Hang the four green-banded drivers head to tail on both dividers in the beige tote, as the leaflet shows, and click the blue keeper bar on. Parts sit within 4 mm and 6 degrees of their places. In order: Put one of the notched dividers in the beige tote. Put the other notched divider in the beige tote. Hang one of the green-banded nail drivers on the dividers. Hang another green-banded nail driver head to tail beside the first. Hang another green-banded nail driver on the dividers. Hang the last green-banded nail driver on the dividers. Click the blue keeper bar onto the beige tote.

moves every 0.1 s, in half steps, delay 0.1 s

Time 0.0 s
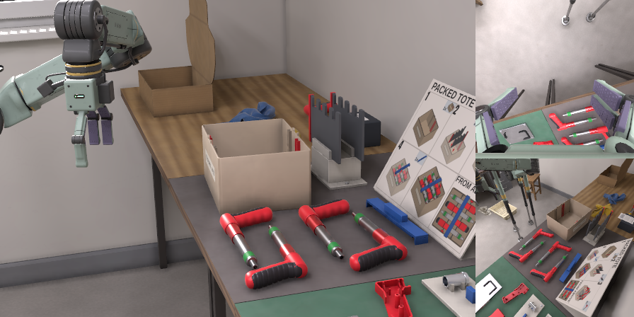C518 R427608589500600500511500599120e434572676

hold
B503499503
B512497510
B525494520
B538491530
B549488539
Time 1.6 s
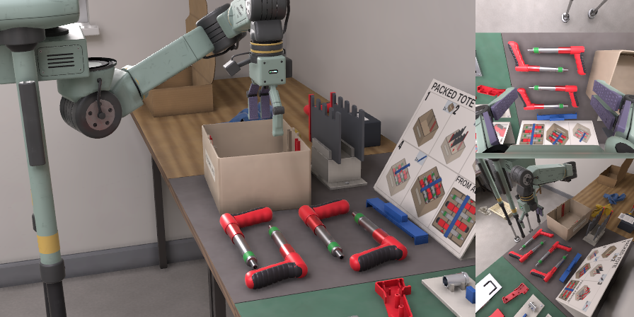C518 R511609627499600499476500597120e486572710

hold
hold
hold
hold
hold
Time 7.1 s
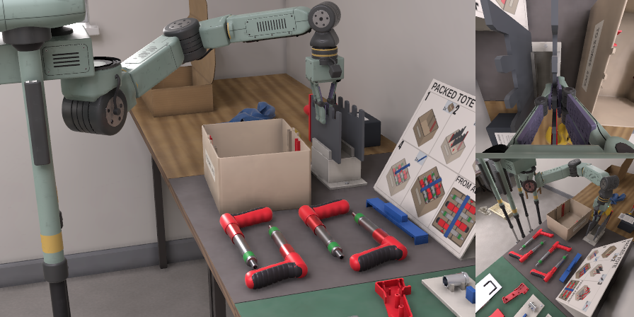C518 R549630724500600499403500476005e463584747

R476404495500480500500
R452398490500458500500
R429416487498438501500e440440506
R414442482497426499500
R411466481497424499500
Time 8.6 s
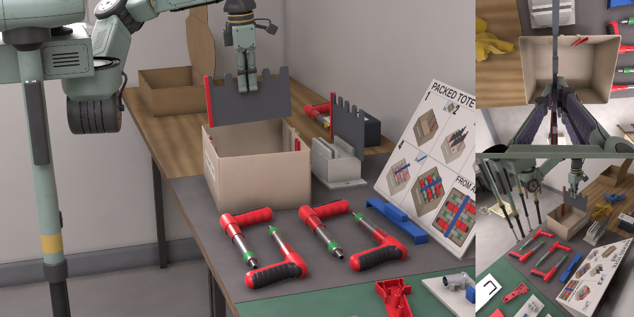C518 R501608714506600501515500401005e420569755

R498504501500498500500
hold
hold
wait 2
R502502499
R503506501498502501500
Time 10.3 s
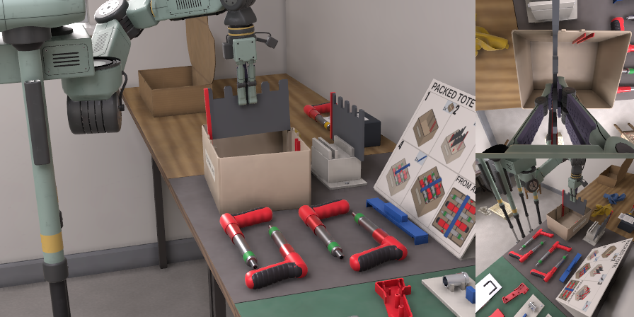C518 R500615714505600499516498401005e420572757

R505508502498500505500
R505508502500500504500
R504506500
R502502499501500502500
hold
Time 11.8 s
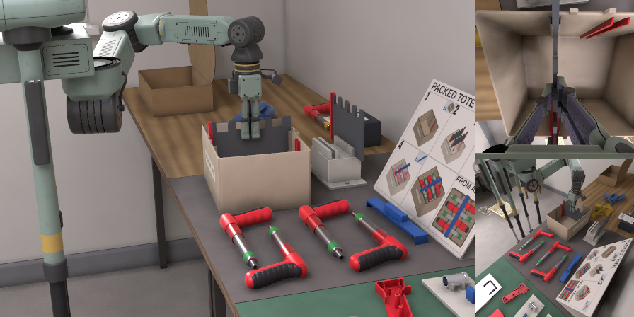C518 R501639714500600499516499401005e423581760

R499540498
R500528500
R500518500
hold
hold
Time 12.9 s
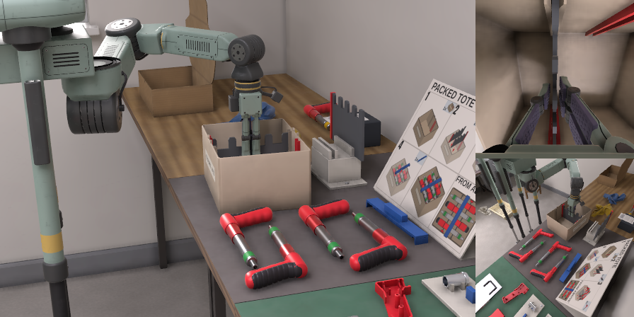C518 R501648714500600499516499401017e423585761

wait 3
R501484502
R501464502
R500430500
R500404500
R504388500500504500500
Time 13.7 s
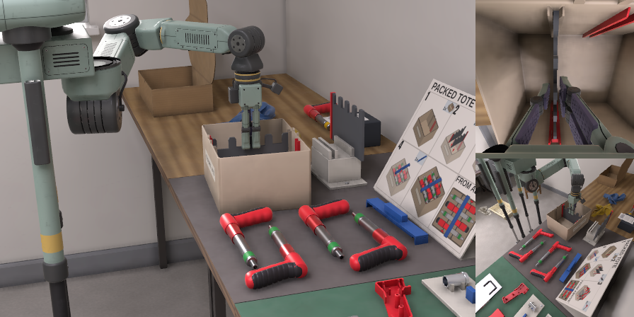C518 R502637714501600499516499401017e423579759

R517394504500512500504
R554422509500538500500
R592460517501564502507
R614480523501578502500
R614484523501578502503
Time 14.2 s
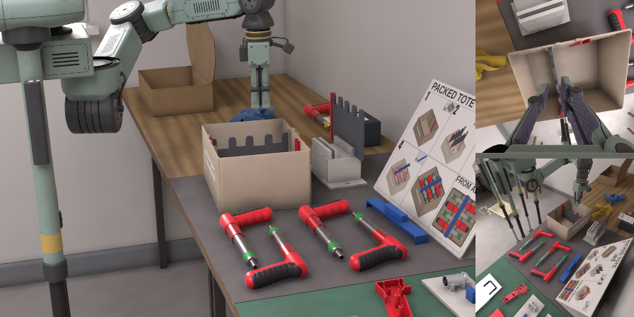C518 R512617717501600499490499401024e433575756

R614480523502580499500
R617482524502580499504
R615486525502580499500
R617488524501580497504
R612498522503576497500
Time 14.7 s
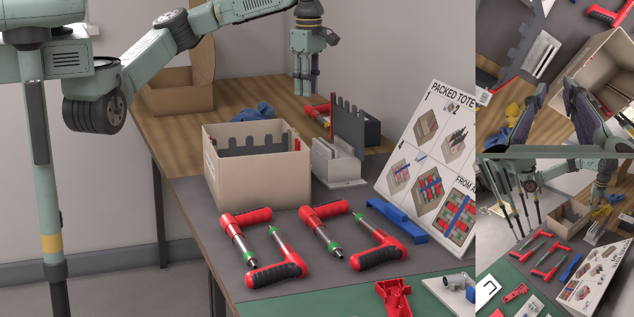C518 R542612723498600498428498431030e460579747

R600510520503570497500
R568520512503548497500
R535526507503524497500
R513520505
R505512502502504499500
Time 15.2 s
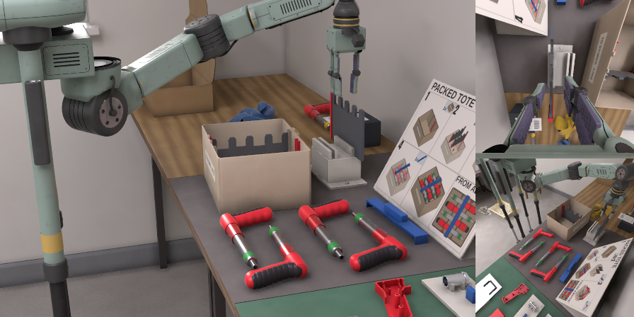C518 R563615727499600499403499474034e477581734

hold
hold
hold
hold
hold
R503512501
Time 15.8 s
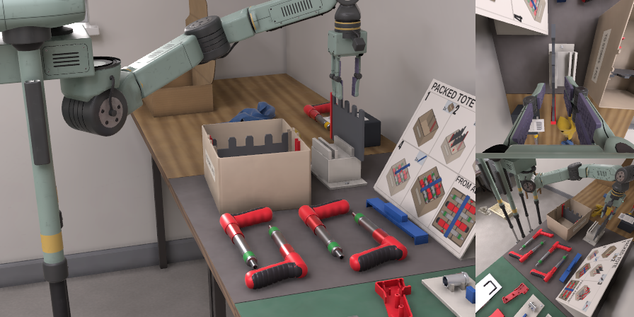C518 R563616727499600500403499476034e478582734

R503526501499500498494
R503542501
R503552501500500500490
R503550501
R501542502500500500496
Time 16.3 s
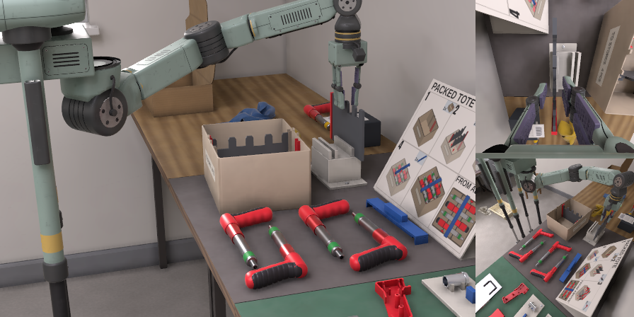C518 R564624727500600500403500476024e477586736

R500530500
R500522500
R500512500
hold
hold
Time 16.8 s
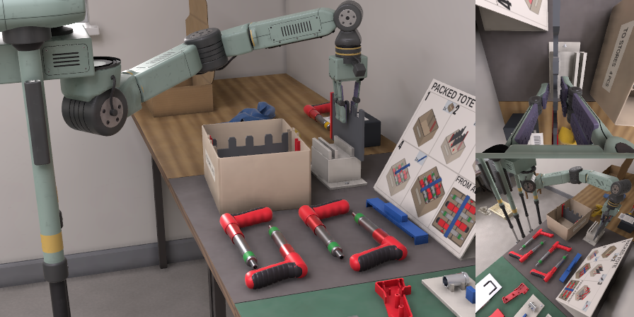C518 R564632727500600500403500476020e476590738

hold
R500498500500500500480
hold
hold
hold
hold
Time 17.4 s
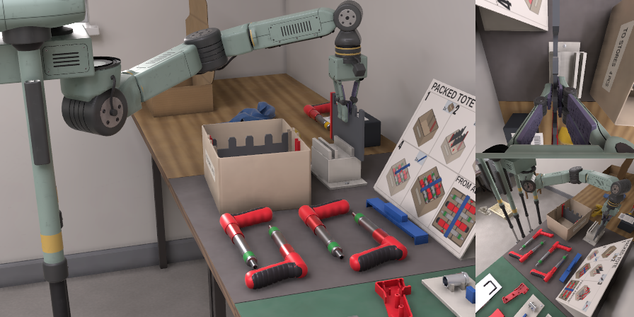C518 R564632727500600500403500476006e476590738

hold
hold
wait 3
R500486500
R499468498500502500500
R491438493500508500500
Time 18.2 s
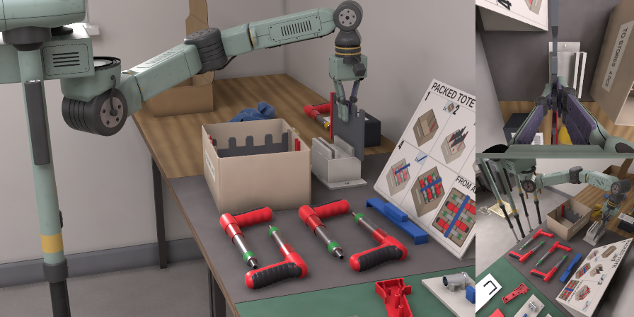C518 R564631727500600500403500476006e476589738

R479416487500518500500
R457410475498536501500
R436424462498552501500
R420448456498564501500e444468533
R411468451496570502500e440476537
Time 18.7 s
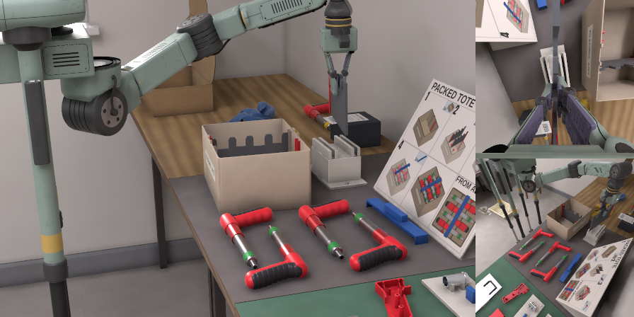C518 R556612722500600499400500500006e471580739

R411486449495572504500
R411492449497572503500e448492531
R413496450497572503500e447484525
R410494447497574503500e455492522
R408494448497576503500e463502520
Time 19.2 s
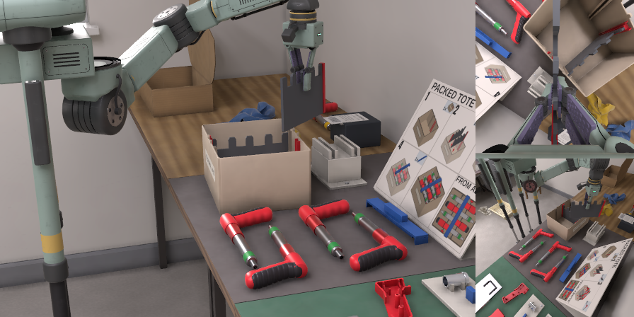C518 R532607709499600498421500561006e456576747

R411498451498572505500e461494517
R416504451498570505500e467496514
R424508454498562505500e477504512
R448514470497542503500e485510511
R471516484499524503500e487502506
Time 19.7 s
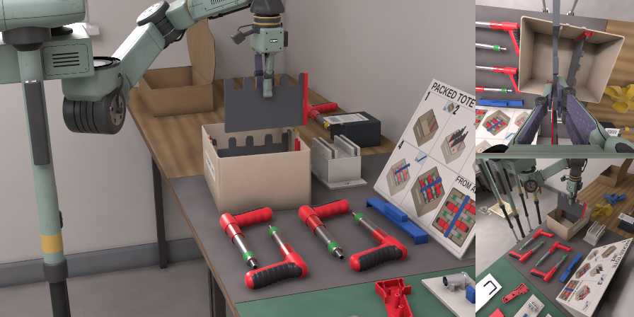C518 R510607696496600499472500596006e447575752

R489512494499510503500e487492501
R494508496498504501500e488486498
R497502499498502501500e491490499
hold
R502500499
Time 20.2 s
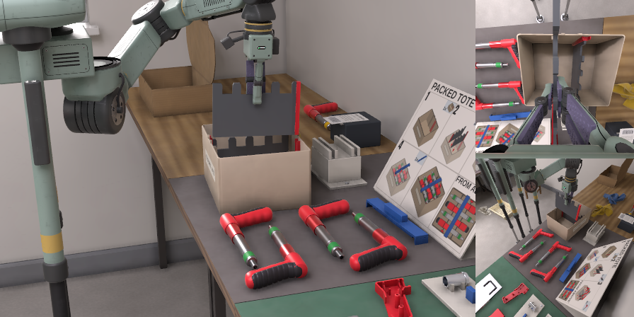C518 R506610694495600499484500599006e444574752

hold
hold
hold
R500500500502500499500
R499504498
R499508498502500499500
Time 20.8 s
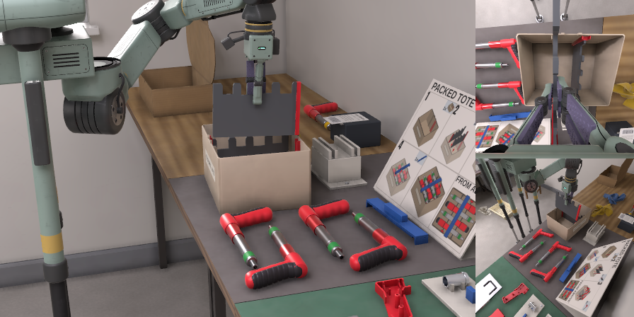C518 R506610694495600499484500599006e444573752

R499510498503500501500
R499510498
R500510500502500499500
R503512501
R503510501
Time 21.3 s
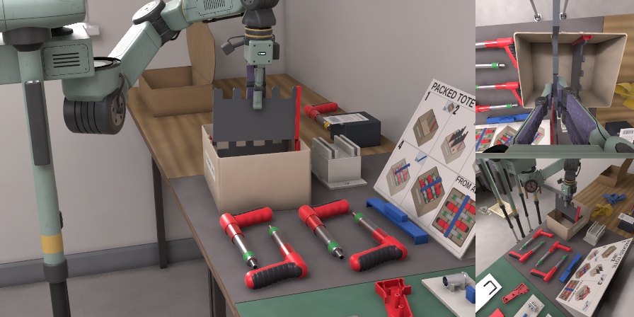C518 R506613693495600501484498599006e445574752

R502510499
R500510500501500497500
R497510499500500496500
R496510500499500494500
R496508500500500496500
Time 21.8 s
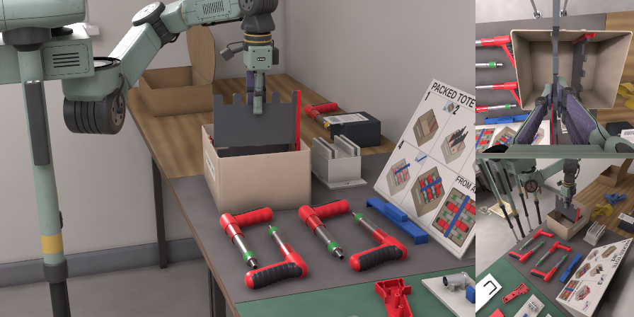C518 R506616693497600501484498599006e444575753

R496508500500500496500
R496506500
R497502499
hold
hold
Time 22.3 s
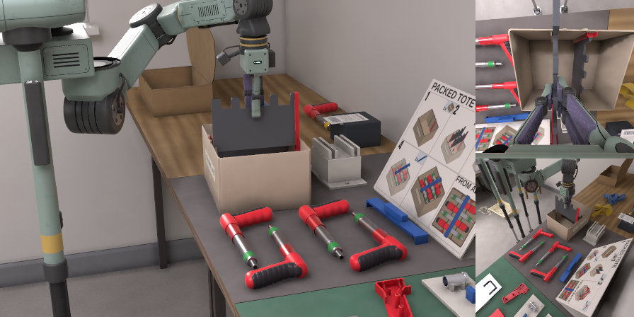C518 R505617693500600502484498599006e442576754

hold
R500512500
R500528500
R500546500
R500560500
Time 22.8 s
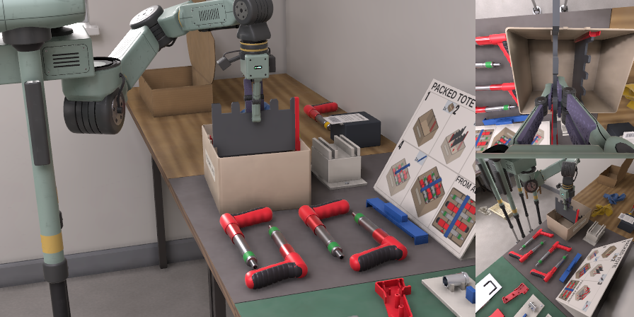C518 R505621693500600502484498599006e442578754

R500564500
R500566500
R500564500e499522507
R500564500
R500552500
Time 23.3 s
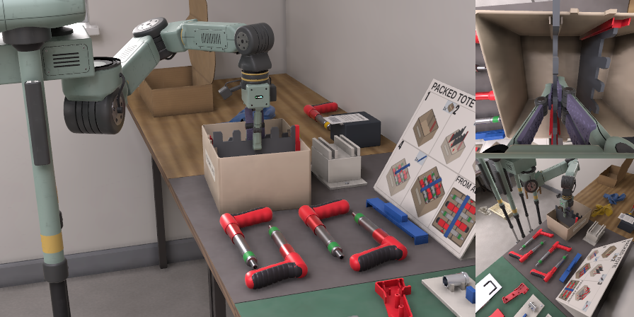C518 R505639693499600502484498599006e443585757

R500542500
R500530500
R500518500
hold
R500502500
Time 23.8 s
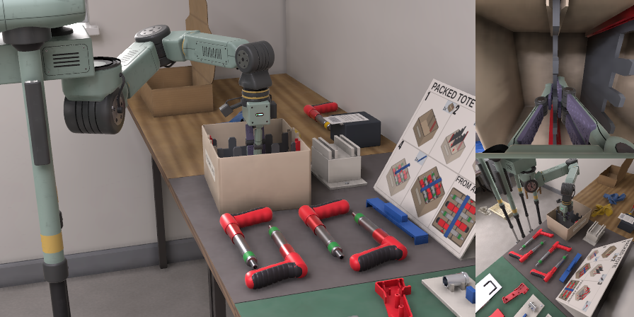C518 R505648693500600501484499599006e443590758

hold
hold
R500500500502500499511
hold
hold
hold
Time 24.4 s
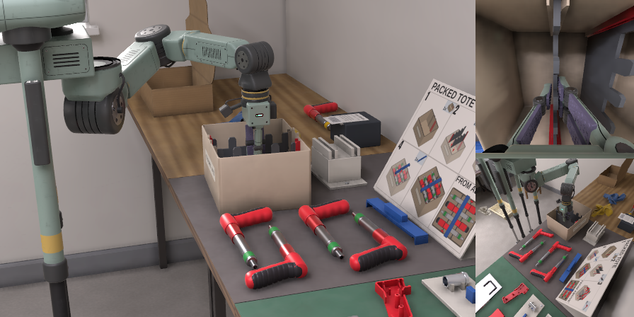C518 R505648693500600502484498599014e443590758

hold
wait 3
R500484500
R500462500
R500430500
R499404498
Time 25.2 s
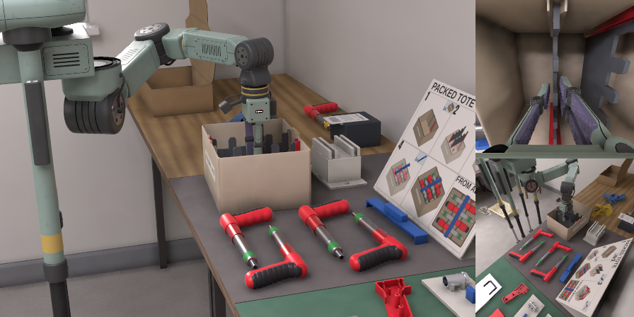C518 R505643693500600502484498599017e443586757

R499390494498496501500
R497396482498488501507
R489438448500462500500
R481486410500436500512e539450464
R479512389500422500500e565480463
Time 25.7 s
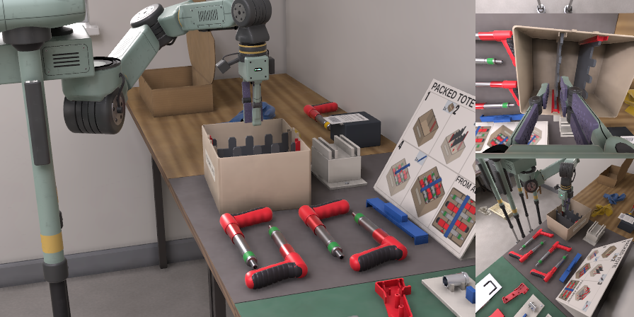C518 R503620686500600502465498594026e446573751

R479516389498422501507e578504464
R479516389497422499500e584512457
R478516392497422499509e580502448
R477516390497420499500e583506440
R477518390497420499509e590516431
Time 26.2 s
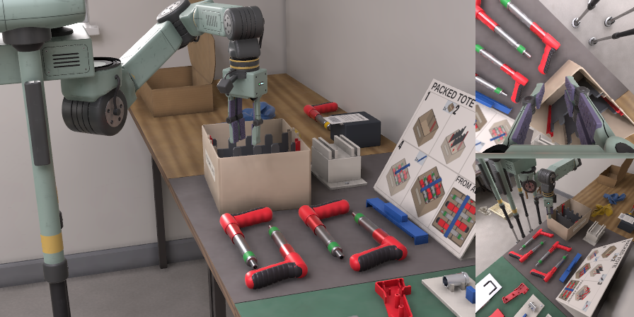C518 R498624660500600501416499554039e463573742

R479532391499422498500e590524426
R481548399499426498506e574512425
R483568416497438497500e564528436
R488584436497454497500e556548448
R492594462497472499500e540552467
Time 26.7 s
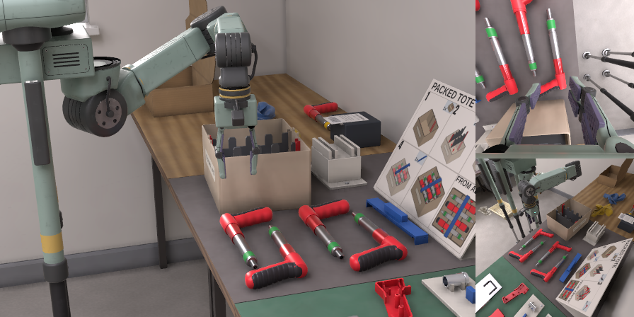C518 R493634633500600501400500490051e484577722

R495594478498484501500
R499570492
R499548498499498498500
R500526500
hold
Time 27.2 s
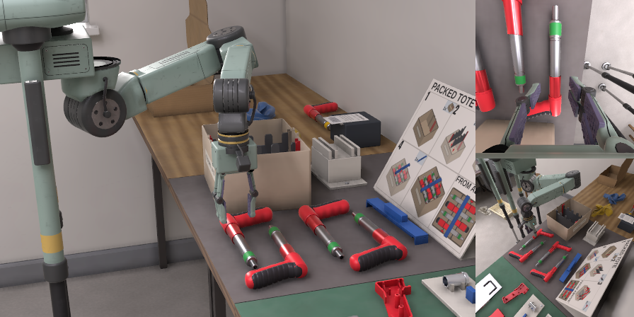C518 R492655627500600501403501476051e491586717

hold
hold
hold
R501516502500498500497
R501532502498498501493
R500546500
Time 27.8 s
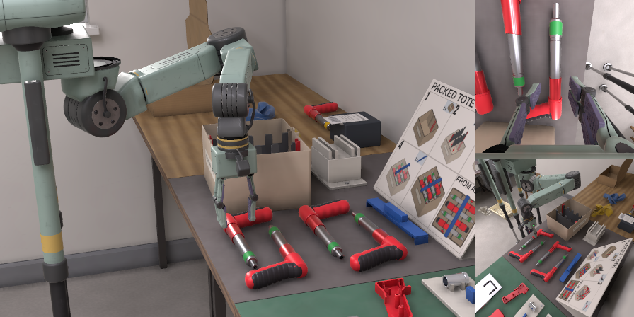C518 R492657627501600501403501475050e491587717

R502548499500498500495
R500542500
R500528500
R501514502
hold
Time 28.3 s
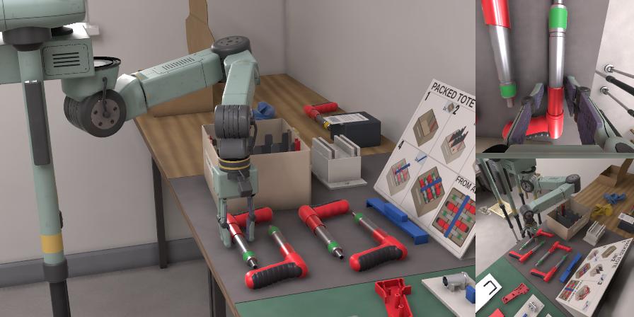C518 R492668627500600500403500474039e493592716

R500500500
hold
R500500500500500500460
hold
hold
hold
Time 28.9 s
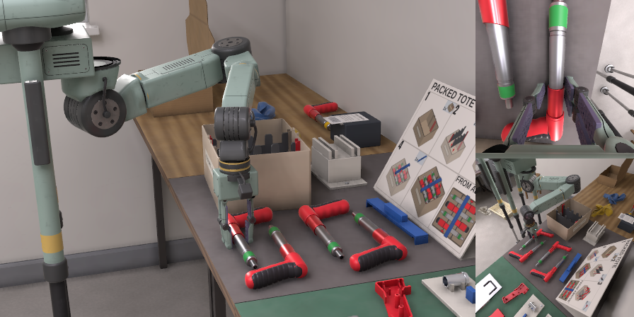C518 R492668627500600500403501474031e493592716

hold
hold
hold
hold
R500484500
R500464500
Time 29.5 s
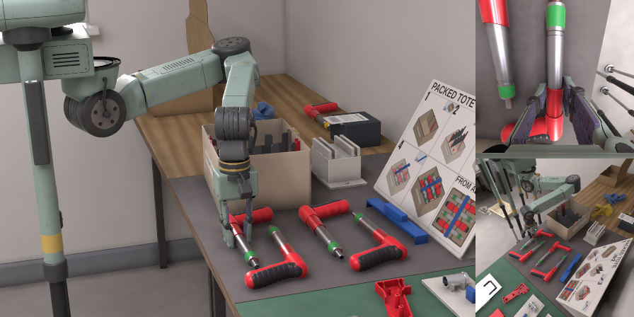C518 R492668627500600500403500474027e493592717

R500430500
R500402500
R499388498
R500382500
R501382506
